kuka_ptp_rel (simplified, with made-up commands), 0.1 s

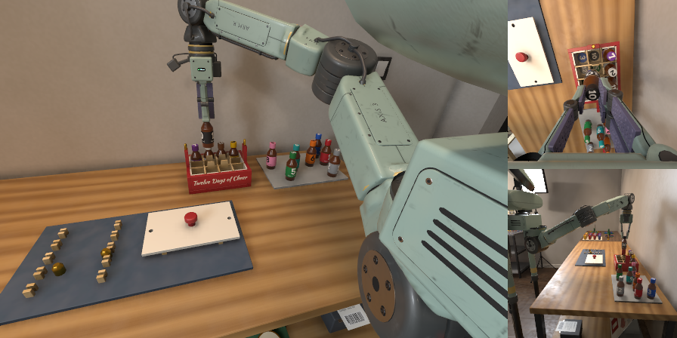R joints 17 117 -86 63 -66 105 -33, 787 180 224, -1 0 -100, 99 -13 -1, 20. Torso joints 618. Base. Camera 131 222 418, 83 -24 -50, -26 -97 3

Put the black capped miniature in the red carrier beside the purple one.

PTP_REL {A1 -2.25, A2 -0.31, A3 -0.67, A4 -2.33, A5 -0.47, A6 0.15, A7 0.06}
GRIP(10.2)
